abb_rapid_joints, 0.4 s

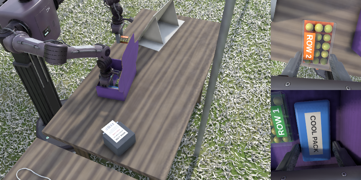R joints 97 17 -123 91 -59 6 -16, 474 -75 18, 0 0 -100, 0 -100 0, 67. L joints 123 51 -131 114 -68 13 -32, 444 254 144, 0 0 -100, 0 -100 0, 56. Torso joints 744. Base. Camera 988 -1054 1156, -23 64 -73, 96 28 -6
T_ROB_R: MoveAbsJ [96.8,17.1,-123.1,91.3,-58.9,5.5,-16.1], vmax, fine, tool0;
T_ROB_R: g_MoveTo 66.6;
T_ROB_L: MoveAbsJ [123.3,50.6,-131.3,113.6,-68.4,12.8,-32.2], vmax, fine, tool0;
T_ROB_L: g_MoveTo 55.5;
Set_torso [743.7];
Set_base [0.0,0.0,0.0];

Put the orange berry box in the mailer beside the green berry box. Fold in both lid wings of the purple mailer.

T_ROB_R: MoveAbsJ [96.8,17.2,-123.2,91.1,-58.9,5.5,-16.3], vmax, fine, tool0;
T_ROB_L: g_MoveTo 53.6;
